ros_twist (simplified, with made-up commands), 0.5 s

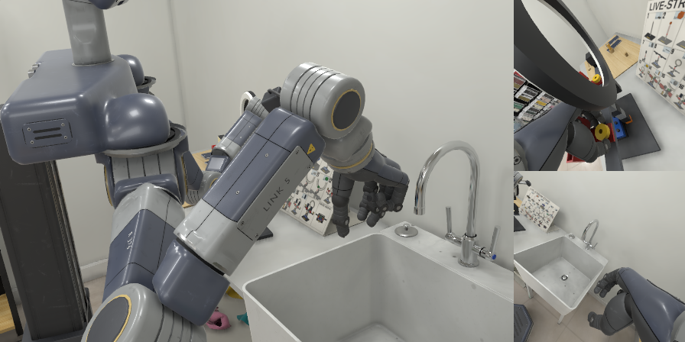R 348 -330 494, -7 16 -98, 91 42 0, 35, tips 15 22 124, 23 71 126, 7 72 126, -10 41 66, -21 39 60. L 412 588 242, -4 -2 -100, 29 -96 1, 29, tips 15 -25 124, 24 -69 125, 6 -69 125, -10 -40 65, -21 -39 59. Base. Camera 61 -929 828, 23 91 -36, 96 -27 -8

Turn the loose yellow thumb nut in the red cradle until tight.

right_twist: {linear: {x: 0.000, y: 0.001, z: 0.000}, angular: {x: 0.00, y: 0.00, z: 0.00}}
right_gripper: {position: 0.035}
right_thumb: {thumb_x: 0.000, thumb_y: 0.000, thumb_z: 0.000}
right_index: {index_x: 0.000, index_y: 0.000, index_z: 0.000}
right_middle: {middle_x: 0.000, middle_y: 0.000, middle_z: 0.000}
right_ring: {ring_x: 0.000, ring_y: 0.000, ring_z: 0.000}
right_little: {little_x: 0.000, little_y: 0.000, little_z: 0.000}
left_twist: {linear: {x: -0.001, y: -0.001, z: 0.002}, angular: {x: 0.00, y: -0.01, z: 0.36}}
left_gripper: {position: 0.018}
left_thumb: {thumb_x: 0.002, thumb_y: -0.013, thumb_z: -0.004}
left_index: {index_x: 0.001, index_y: 0.005, index_z: -0.002}
left_middle: {middle_x: 0.000, middle_y: 0.008, middle_z: -0.003}
left_ring: {ring_x: 0.000, ring_y: 0.000, ring_z: -0.003}
left_little: {little_x: 0.000, little_y: -0.002, little_z: -0.004}
cmd_vel: {linear: {x: 0.000, y: 0.000}, angular: {z: 0.000}}
